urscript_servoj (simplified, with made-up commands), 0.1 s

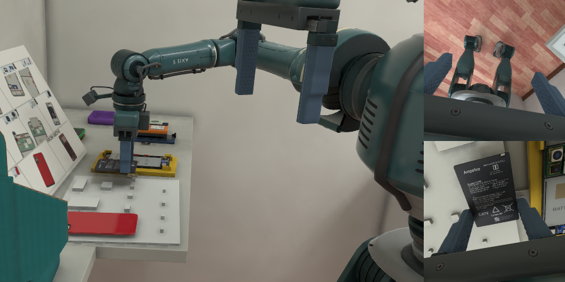R joints 52 92 -58 103 -90 84 34, 357 -501 57, 1 0 -100, -38 -93 0, 61. L joints 127 16 -89 94 -53 98 -99, 352 7 322, 0 0 -100, 0 -100 0, 110. Torso joints 396. Camera 626 395 421, -44 -84 -31, -89 44 8
right: servoj([0.8995, 1.6138, -1.0039, 1.8033, -1.5732, 1.4580, 0.5865])
right: rq_move(113)
left: servoj([2.2215, 0.2844, -1.5486, 1.6425, -0.9262, 1.7155, -1.7265])
left: rq_move(0)
set_torso([0.396])

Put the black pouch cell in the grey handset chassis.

right: servoj([0.8508, 1.7997, -1.0770, 1.8043, -1.4737, 1.3290, 0.4473])
right: rq_move(119)
